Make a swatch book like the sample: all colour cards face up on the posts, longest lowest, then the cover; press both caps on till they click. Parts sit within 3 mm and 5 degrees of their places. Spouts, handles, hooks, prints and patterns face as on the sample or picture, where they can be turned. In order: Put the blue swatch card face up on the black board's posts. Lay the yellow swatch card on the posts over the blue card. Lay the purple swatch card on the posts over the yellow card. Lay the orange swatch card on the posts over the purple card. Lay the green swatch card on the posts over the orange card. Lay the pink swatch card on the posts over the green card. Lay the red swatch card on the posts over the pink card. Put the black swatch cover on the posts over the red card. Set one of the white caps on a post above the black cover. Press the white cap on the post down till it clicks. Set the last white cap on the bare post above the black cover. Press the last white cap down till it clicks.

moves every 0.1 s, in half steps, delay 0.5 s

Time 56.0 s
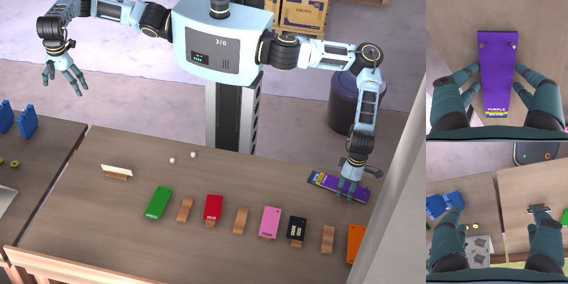C545 R382772584500600500592500460112t519434631i519566631m481566631r481434631e389738657 L618834523500600500452500412060t519538631i519462631m481462631r481538631e631756594

L499456471500470500500
L500472462500462500500
L498486454500454500500
L497494451500450500500
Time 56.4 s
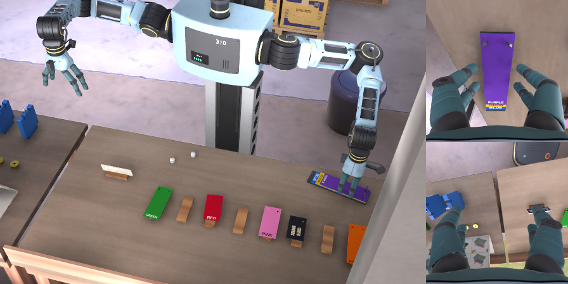C545 R382772584500600500592500460112t519434631i519566631m481566631r481434631e389738657 L618827522500600500454499411063t519540631i519460631m481460631r481540631e631755596

L498496450500448500500
L498498450500446500500
L499498448500446500500
L497498447498446499500e493498446
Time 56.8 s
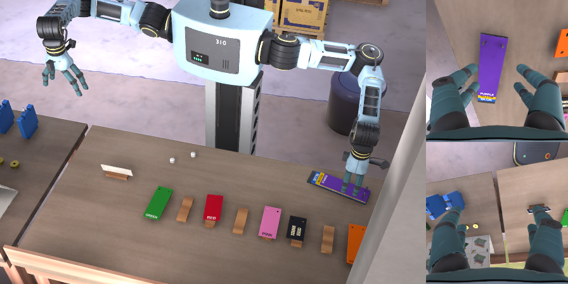C545 R382772584500600500592500460112t519434631i519566631m481566631r481434631e389738657 L617821517500600500471500404064t519540631i519460631m481460631r481540631e631755591

L497498447498446499500
L496498449498446499500
L498498450500446500500
L498498450500446500500
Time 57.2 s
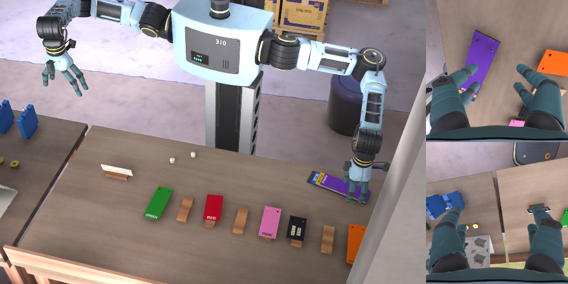C545 R382772584500600500592500460112t519434631i519566631m481566631r481434631e389738657 L617821509500600500499500400064t519540631i519460631m481460631r481540631e631754583

L497500447498446499500
L497500447498446499500
L497498447498446499500
L499498448498446499500
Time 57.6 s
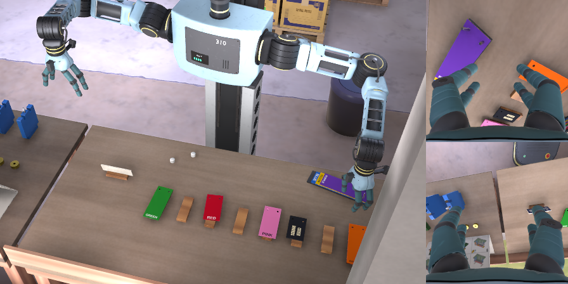C545 R382772584500600500592500460112t519434631i519566631m481566631r481434631e389738657 L616821500500600500528500404064t519540631i519460631m481460631r481540631e629753575

L496498449498446499500
L496498449498446499500
L496498449498446499500
L497498447499446502500
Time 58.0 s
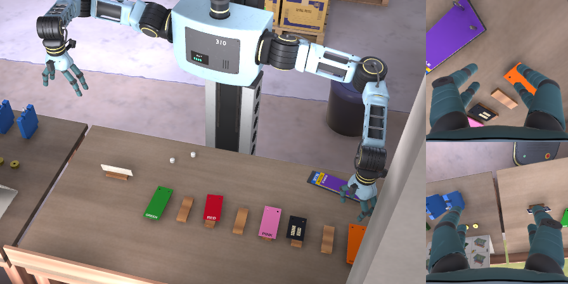C545 R382772584500600500592500460112t519434631i519566631m481566631r481434631e389738657 L616821492500600500554500416064t519540631i519460631m481460631r481540631e626750566

L499504448500446500500
L498510450498448499500
L498518454498452499500
L497526458498458499500
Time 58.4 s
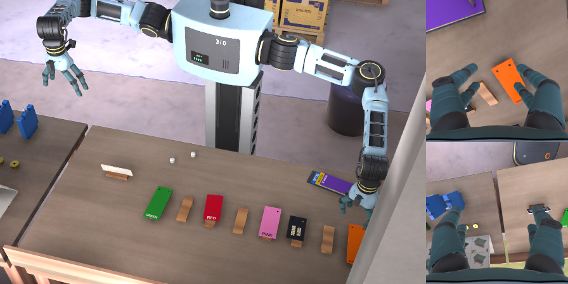C545 R382772584500600500592500460112t519434631i519566631m481566631r481434631e389738657 L615821483500600500576500435064t519540631i519460631m481460631r481540631e622747558

L498530468498466499500
L498532476498474499500
L499528486
L499522495
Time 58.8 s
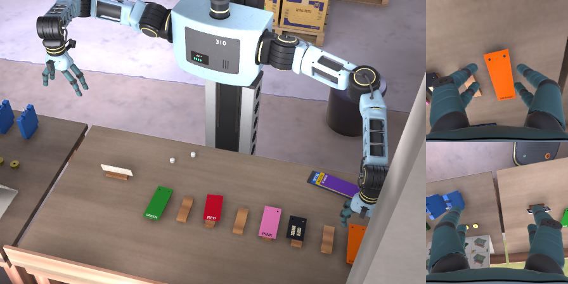C545 R382772584500600500592500460112t519434631i519566631m481566631r481434631e389738657 L615822475500600500591500459064t519540631i519460631m481460631r481540631e616746549

L500514500
hold
hold
hold
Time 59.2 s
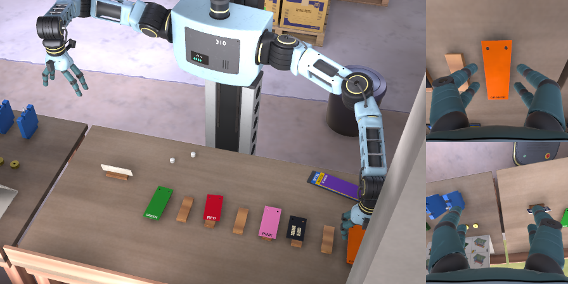C545 R382772584500600500592500460112t519434631i519566631m481566631r481434631e389738657 L614827471501600500597500474064t519540631i519460631m481460631r481540631e611747543

hold
hold
hold
hold
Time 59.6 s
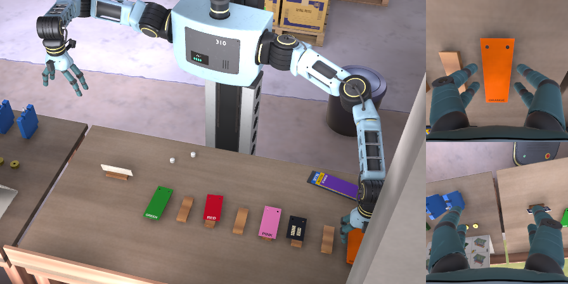C545 R382772584500600500592500460112t519434631i519566631m481566631r481434631e389738657 L614829470501600500597499475064t519540631i519460631m481460631r481540631e611748543

L502504501
L502510501
L500516500
L499518502i500501500r500499500
L499518502t500497500i500504500m500503500r500496500
L499514502i500503500r500497500
L501510503i500504500m500504500r500496500
Lt500499500i500501500m500500499r500499500
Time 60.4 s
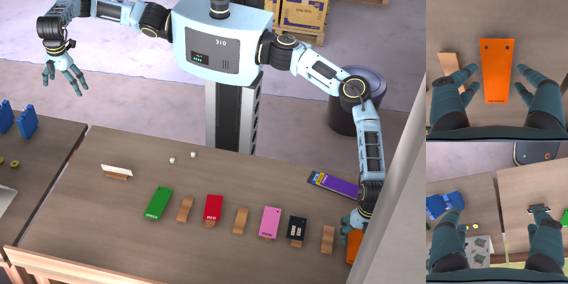C545 R382772584500600500592500460112t519434631i519566631m481566631r481434631e389738657 L615830470501600500597499475064t519540631i519460631m481460631r481540631e610748542

Lm500501500
Lt500495500i500504500m500505500r500496500
Lt500497500m500504500
Lt500496500m500504500
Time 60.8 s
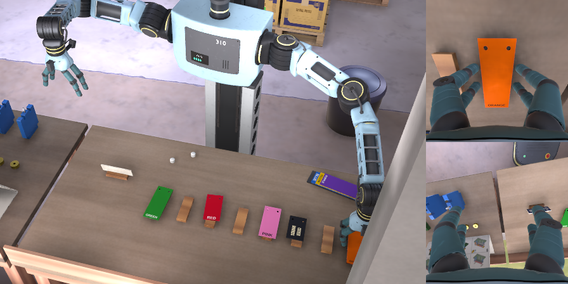C545 R382772584500600500592500460112t519434631i519566631m481566631r481434631e389738657 L615833470501600500597499475058t519537631i519463631m481463631r481537631e609749541

Li500504500m500503500r500496500
hold
hold
L499488502
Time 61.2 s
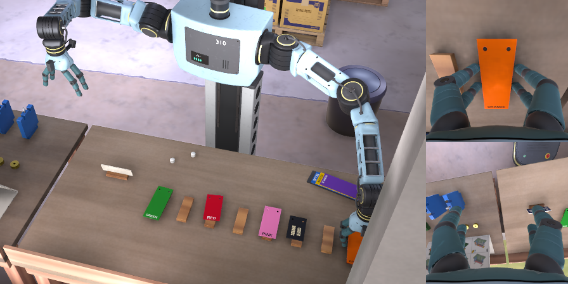C545 R382772584500600500592500460112t519434631i519566631m481566631r481434631e389738657 L615834470501600500597499475053t519534631i519466631m481466631r481534631e609749541

L499476502
L500460504
L500446507500504500500
L499440513500510500500
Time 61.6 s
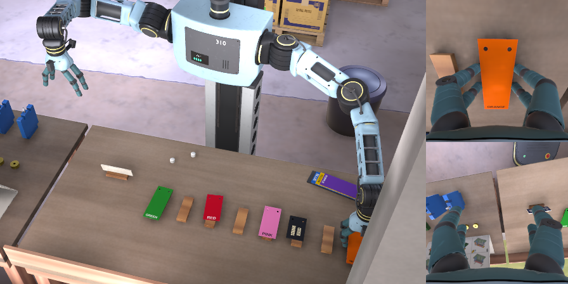C545 R382772584500600500592500460112t519434631i519566631m481566631r481434631e389738657 L615834470501600500597499475051t519534631i519467631m481466631r481533631e609749541

L500442523500518500500
L499456532500530500500
L500470542502540501500
L499484551502546501500
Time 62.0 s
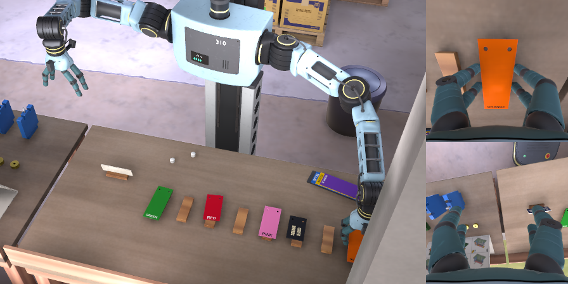C545 R382772584500600500592500460112t519434631i519566631m481566631r481434631e389738657 L615829470501600500597499475051t519534631i519467631m481466631r481533631e611748543

L499492556502550501500
L498496557500552500500
L500498558500554500500
L500500558500554500500
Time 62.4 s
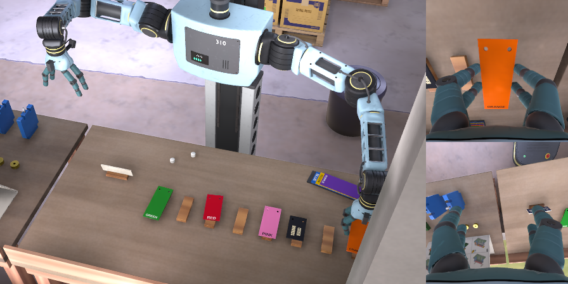C545 R382772584500600500592500460112t519434631i519566631m481566631r481434631e389738657 L615821474501600499593499462051t519534631i519467631m481466631r481533631e616746549

L500498558502554501500
L498500557502554501500
L498500557502554501500
L499500556502554501500e518518555
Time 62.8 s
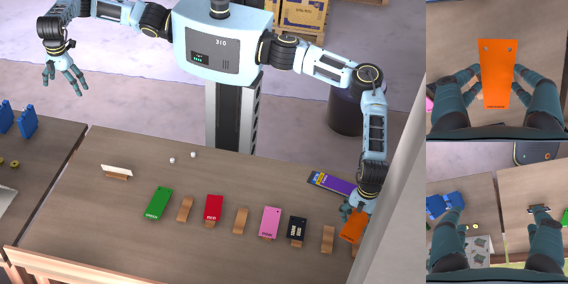C545 R382772584500600500592500460112t519434631i519566631m481566631r481434631e389738657 L615821483501600499579499439051t519534631i519467631m481466631r481533631e622747557

L500498558500554500500e518520555
L500498558500554500500
L500500558502554501500
L498498557502554501500
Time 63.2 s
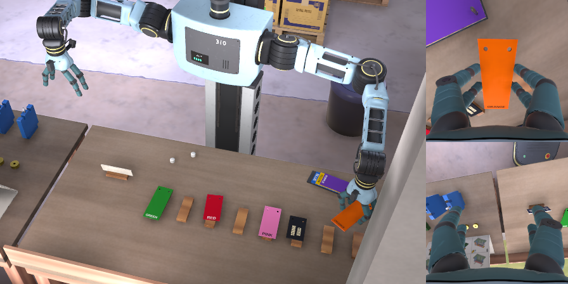C545 R382772584500600500592500460112t519434631i519566631m481566631r481434631e389738657 L614821491500600500558499419051t519534631i519467631m481466631r481533631e626749565

L498500557502554501500
L500500558500554500500
L501500557500554500500
L500498558500554500500
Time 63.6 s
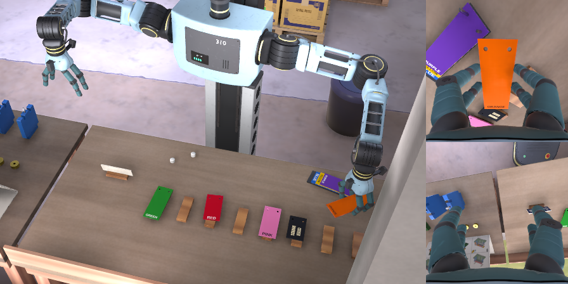C545 R382772584500600500592500460112t519434631i519566631m481566631r481434631e389738657 L615821500500600499532499405051t519534631i519467631m481466631r481533631e629752574

L501498557502554501500e503510553
L500500558502554501500
L499504556502552501500
L498510553500548500500
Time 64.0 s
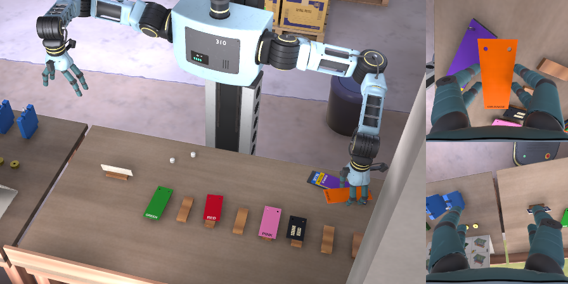C545 R382772584500600500592500460112t519434631i519566631m481566631r481434631e389738657 L614821509500600500503500400051t519534631i519467631m481466631r481533631e631753583

L500512547500542500500
L500516538500534500500
L500516528502526501500
L500514516
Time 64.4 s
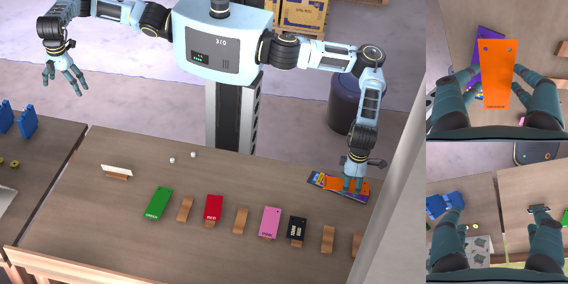C545 R382772584500600500592500460112t519434631i519566631m481566631r481434631e389738657 L614821517500600500475500403051t519534631i519467631m481466631r481533631e631754591

L501510510
L501506505
hold
hold
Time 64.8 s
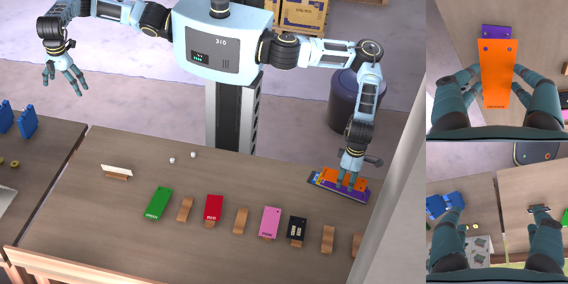C545 R382772584500600500592500460112t519434631i519566631m481566631r481434631e389738657 L614823523500600500455500411051t519534631i519467631m481466631r481533631e631753597

hold
hold
hold
hold
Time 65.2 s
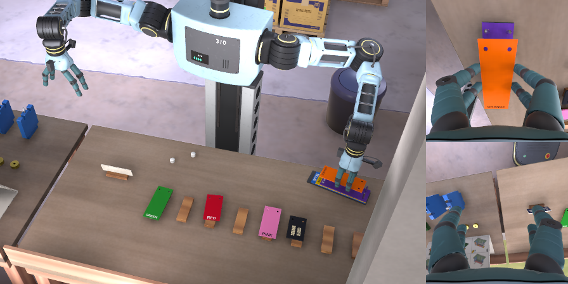C545 R382772584500600500592500460112t519434631i519566631m481566631r481434631e389738657 L614824524500600500453500412051t519534631i519467631m481466631r481533631e631753597

L509500496
L516502493
L523502488e501504491
L526502488e501504491
L523504488e500506496
L516504493
L508508498
L503510499
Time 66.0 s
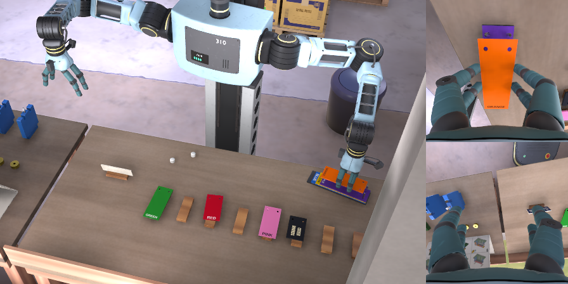C545 R382772584500600500592500460112t519434631i519566631m481566631r481434631e389738657 L616825523500600501453500412051t519534631i519467631m481466631r481533631e631753596

L502512501498500499500
L501510503
L501508503
hold
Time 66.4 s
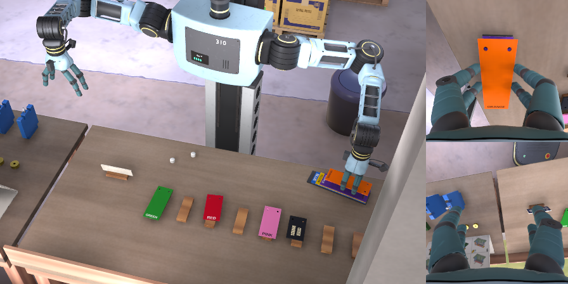C545 R382772584500600500592500460112t519434631i519566631m481566631r481434631e389738657 L619826522500600501453500412051t519534631i519467631m481466631r481533631e631754595

hold
hold
hold
hold
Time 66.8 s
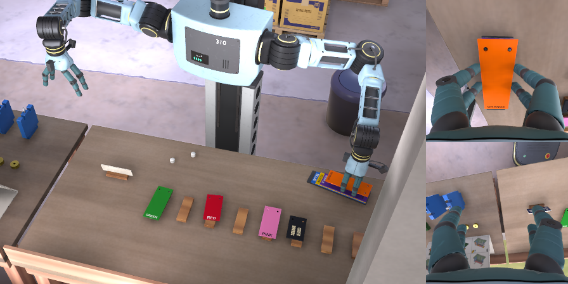C545 R382772584500600500592500460112t519434631i519566631m481566631r481434631e389738657 L619827522500600500453500412051t519534631i519467631m481466631r481533631e631754595

L499500502
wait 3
L501508503
L501516503
L501522503
L501524503
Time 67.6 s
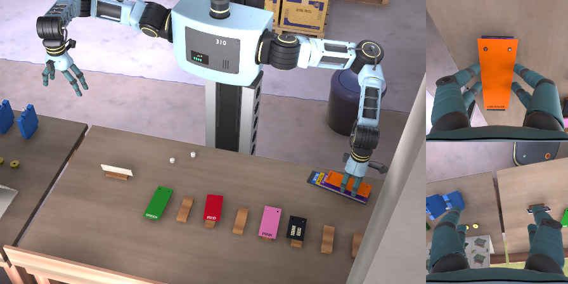C545 R382772584500600500592500460112t519434631i519566631m481566631r481434631e389738657 L619828522500600500453500412051t519534631i519467631m481466631r481533631e631754595

L501520503
L500516500t500499500i500502500r500498500
Li500501500m500501500r500499500
Lt500501500i500499500m500499500r500501500
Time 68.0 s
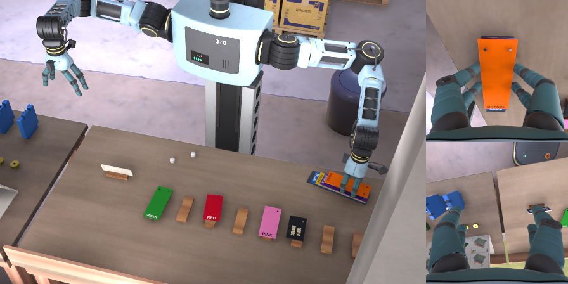C545 R382772584500600500592500460112t519434631i519566631m481566631r481434631e389738657 L619830522500600500453500412051t519534631i519467631m481466631r481533631e631754594

Lt500503500i500497500m500496500r500503500
Lt500505500i500496500m500495500r500505500
Lt500504500i500496500m500496500r500504500
Lt500502500m500498500
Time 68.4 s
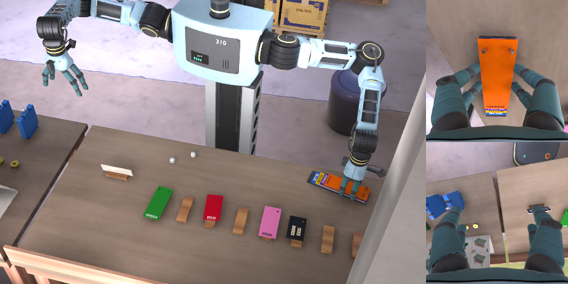C545 R382772584500600500592500460112t519434631i519566631m481566631r481434631e389738657 L619833522500600500453500412051t519534631i519466631m481466631r481534632e631754593

hold
hold
L501500503
hold
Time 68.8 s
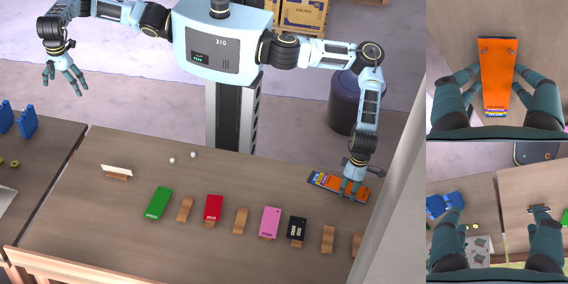C545 R382772584500600500592500460112t519434631i519566631m481566631r481434631e389738657 L619833522500600500453500412059t519538631i519463631m481462631r481537632e631754593

hold
L501490503
L499478502t500502500i500498500m500498500r500502500
L495462501e499502509
L487450502500496500500e499504506
L468444499500490500500e500502504
L447446498500482500500e499504497
L417460494500474500500
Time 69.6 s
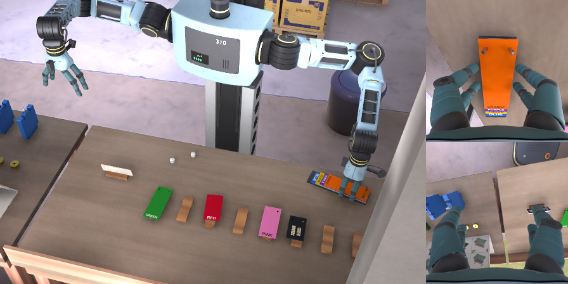C545 R382772584500600500592500460112t519434631i519566631m481566631r481434631e389738657 L619832522500600500453500412061t519539631i519462631m481462631r481538632e631753594

L390474492502466501500
L370486491502460501500
L358494491502456501500e497494423
L352498490499454502500e493492411
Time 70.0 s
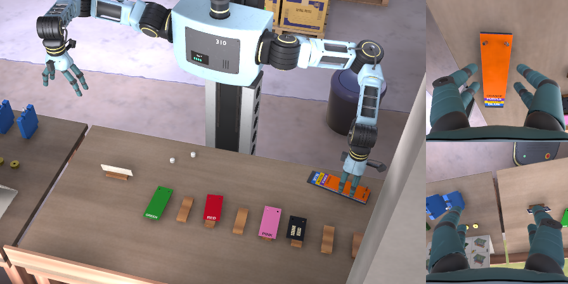C545 R382772584500600500592500460112t519434631i519566631m481566631r481434631e389738657 L615824522500600500456500410064t519540631i519460631m481460631r481540632e631754595

L349500490499452502500e485490397
L347498489499452502500e476482382
L347498489501452503500
L349500490501452503500
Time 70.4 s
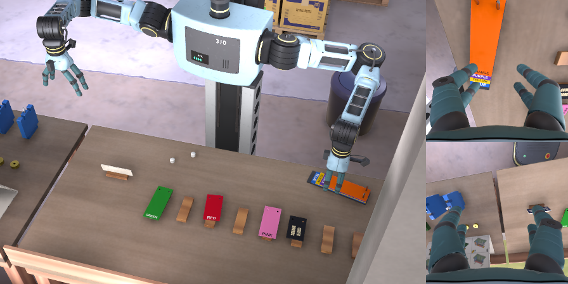C545 R382772584500600500592500460112t519434631i519566631m481566631r481434631e389738657 L597821520501600500475500403064t519540631i519460631m481460631r481540632e631753587

L346500491499452502500
L346500491499452502500
L346498491499452502500
L347498489501452503500e388468376
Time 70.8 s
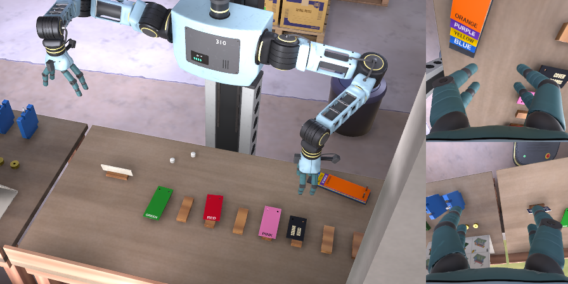C545 R382772584500600500592500460112t519434631i519566631m481566631r481434631e389738657 L574821518501600500500500400064t519540631i519460631m481460631r481540632e628751570

L346500491501452503500
L347500489501452503500
L346498488499452502500
L345498490498452503500
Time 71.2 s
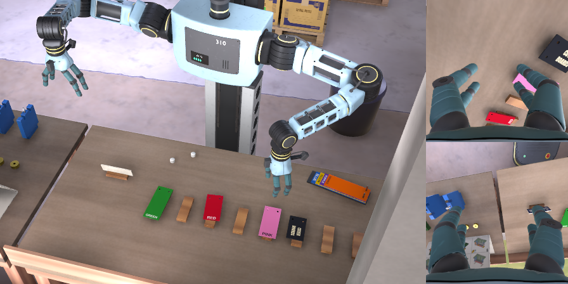C545 R382772584500600500592500460112t519434631i519566631m481566631r481434631e389738657 L551821517501600500525499403064t519540631i519460631m481460631r481540632e616746549

L345498490498452503500
L345498490498452503500
L345500490501452503500
L346500488501452503500e354506479
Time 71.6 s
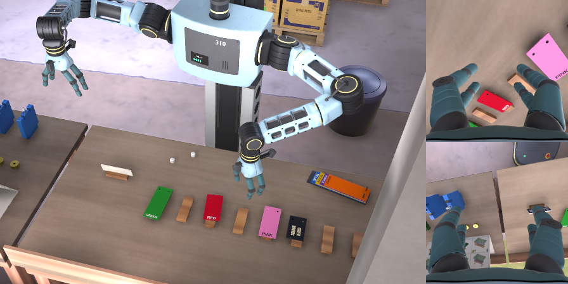C545 R382772584500600500592500460112t519434631i519566631m481566631r481434631e389739657 L527821515501600500549500413064t519540631i519460631m481460631r481540632e597742533

L347500489498452503500
L347504489498452503500
L349508490498452503500
L361518490498456503500
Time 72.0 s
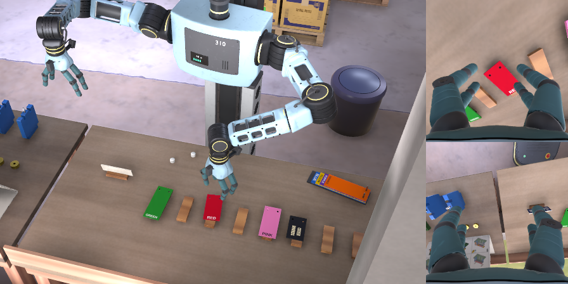C545 R382772584500600500592500460112t519434631i519566631m481566631r481434631e389739657 L503821514501600500569499428064t519540631i519460631m481460631r481540632e575742525

L379526492498462503500
L405532494498470503500
L431532493498478503500
L458528496499486502500
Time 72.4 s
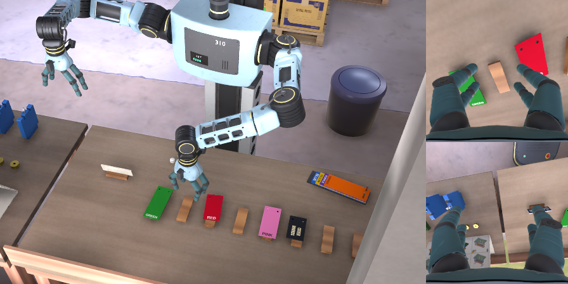C545 R382772584500600500592500460112t519434631i519566631m481566631r481434631e389739657 L480821512501600500585499448064t519540631i519460631m481460631r481540632e552744524

L479522496499492502500
L494514499
hold
hold
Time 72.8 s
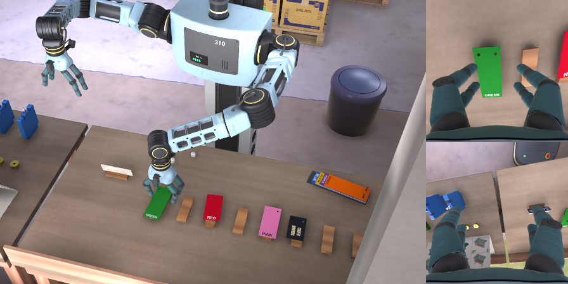C545 R382772584500600500592500460112t519434631i519566631m481566631r481434631e389738657 L463826511501600500593499464064t519540631i519460631m481460631r481540632e534750530

hold
hold
hold
hold
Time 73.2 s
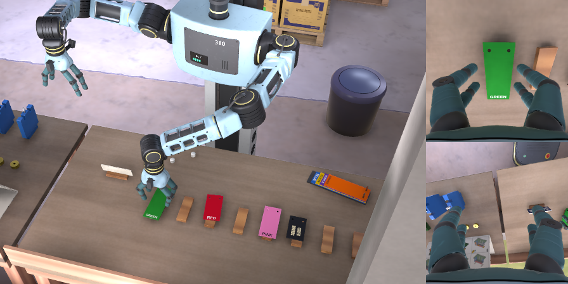C545 R382772584500600500592500460112t519434631i519566631m481566631r481434631e389738657 L460829511500600500595500467064t519540631i519460631m481460631r481540632e531752532

L504498500
hold
hold
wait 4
L504506500
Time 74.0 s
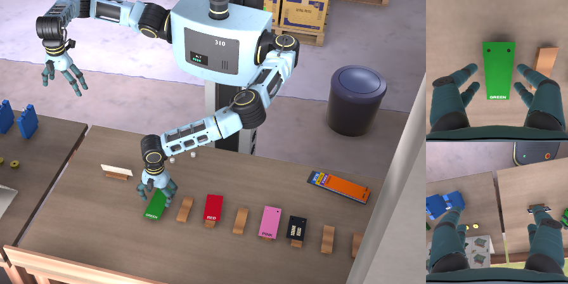C545 R382772584500600500592500460112t519434631i519566631m481566631r481434631e389738657 L460829511500600500595500467064t519540631i519460631m481460631r481540632e531752531

L505512499
L507518497
L505518499
L504518498t500498500i500504500m500503500r500497500
L503516499t500497500i500503500
Li500503500m500504500
L503506502t500499500i500501500m500501500r500500499
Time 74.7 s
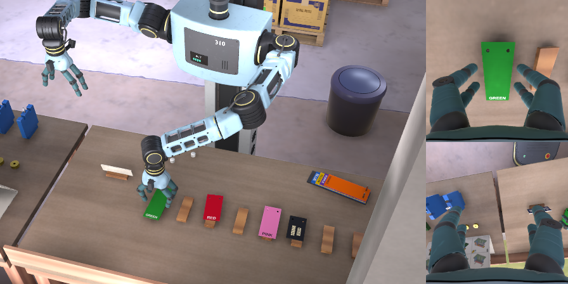C545 R382772584500600500592500460112t519434631i519566631m481566631r481434631e389738657 L460830511500600500595500467064t519540631i519460631m481460631r481540632e531753532

Lt500498500i500504500m500504500r500496500
Lt500495500i500505500m500505500r500495500
hold
Li500504499m500504499r500496499
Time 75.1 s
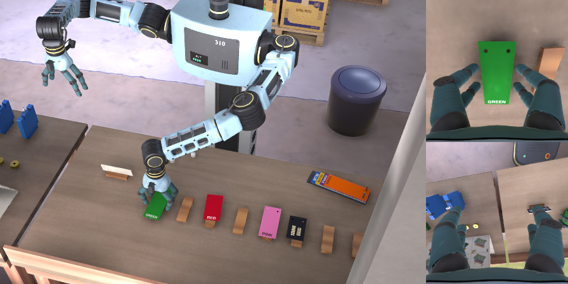C545 R382772584500600500592500460112t519434631i519566631m481566631r481434631e389738657 L460833510500600500595500467059t519538631i519463631m481462631r481537632e530755532

hold
hold
hold
L502488501r500497500
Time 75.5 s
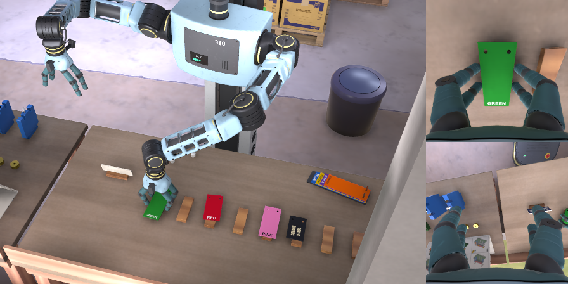C545 R382772584500600500592500460112t519434631i519566631m481566631r481434631e389738657 L461834510500600500595500467052t519534631i519466631m481466631r481534631e530755532

L503478502
L508460502
L517448503500504500500
L535440505500510500500
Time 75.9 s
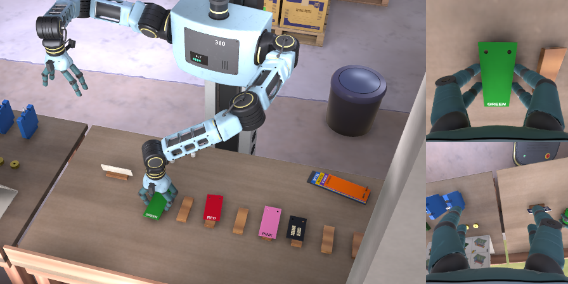C545 R382772584500600500592500460112t519434631i519566631m481566631r481434631e389738657 L461834510500600500595500467051t519534631i519467631m481467631r481534631e530755532

L555442505500516500500
L584454509500526500500
L609470513500534500500
L630484513500542500500
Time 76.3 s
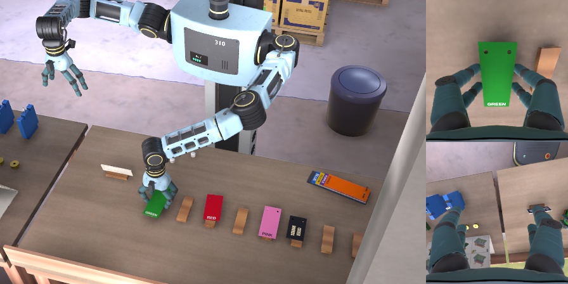C545 R382772584500600500592500460112t519434631i519566631m481566631r481434631e389738657 L461829510500600500594500467051t519534631i519467631m481467631r481534631e532752531

L642492516503546499500
L649498516503548499500
L652500520503548499500
L653500518501548498500
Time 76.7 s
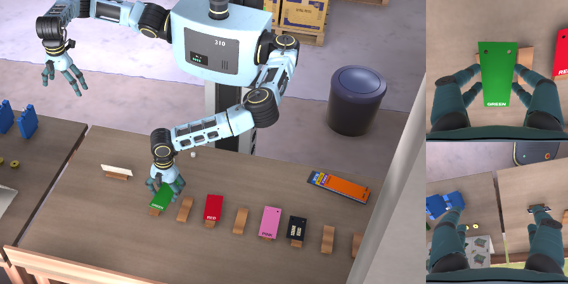C545 R382772584500600500592500460112t519434631i519566631m481566631r481434631e389738657 L471821511500600499590500457051t519534631i519467631m481467631r481534631e544746526

L653500518501548498500e638488528
L653500518501548498500e633490539
L651500517501548498500
L650502519501548498500
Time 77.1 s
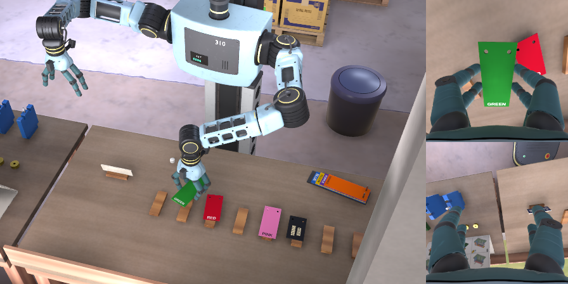C545 R382772584500600500592500460112t519434631i519566631m481566631r481434631e389739657 L493821513499600499577500436051t519534631i519467631m481467631r481534631e566743523

L650500519501548498500
L653502518501548498500
L653500518501550498500
L653502518501550498500
